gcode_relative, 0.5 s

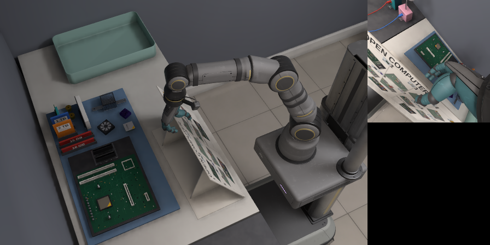R 461 -134 299, -50 -1 -86, 86 1 -50, 49, tips 13 7 105, 20 68 106, 5 71 105. Base. Camera 760 590 1398, -23 -54 -81, -91 42 -2

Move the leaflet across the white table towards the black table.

G91 G1 X-7.9 Y-0.6 Z-33.6 A0.0 B0.0 C0.0 S24.6
M100 (thumb) -0.1 6.9 0.0
M100 (index) 0.0 -7.6 0.1
M100 (middle) 0.0 -8.9 0.1
